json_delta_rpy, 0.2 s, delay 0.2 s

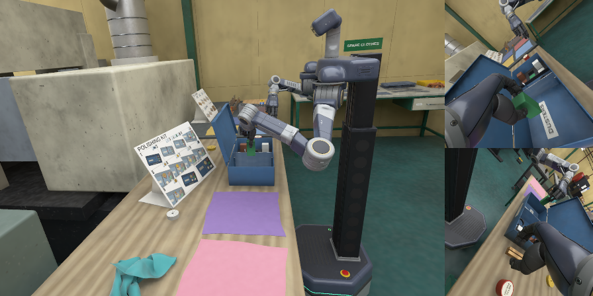R 287 -289 192, 9 -1 -100, 2 100 0, 37, tips 15 20 124, 24 73 125, 6 73 125, -10 40 66, -21 39 59. L 408 163 192, 7 -24 -97, -6 97 -24, 26, tips 15 -25 124, 24 -66 125, 7 -66 125, -11 -43 56, -22 -42 51. Base. Camera 332 1308 603, 17 -92 -35, -98 -16 -8

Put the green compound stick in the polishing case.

{"right": {"position": {"x": 0.0, "y": -0.3, "z": -0.1}}, "left": {"position": {"x": -1.0, "y": -35.1, "z": 0.0}, "grip": 0.12}}
